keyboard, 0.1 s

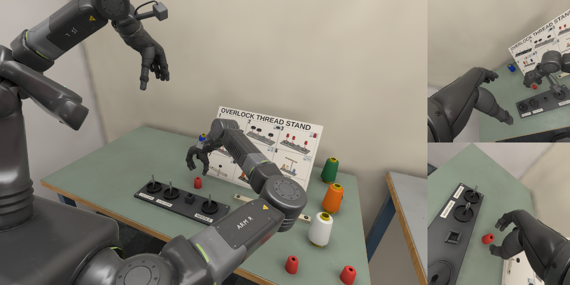R -52 502 717, 0 100 0, -78 0 63, 44, tips 15 18 124, 23 77 125, 6 76 125, -10 40 66, -21 39 60. L -164 154 653, 0 100 0, -32 0 -95, 96, tips 15 12 123, 21 -106 124, 4 -106 125, -13 -107 122, -28 -104 102. Base. Camera 1333, 1 47 88, 100 -1 0

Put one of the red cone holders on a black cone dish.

R> a1 f5 w2 q1 x6 thumb 0 5 0 index 0 -3 0 middle 0 -2 0 ring 0 -1 -1
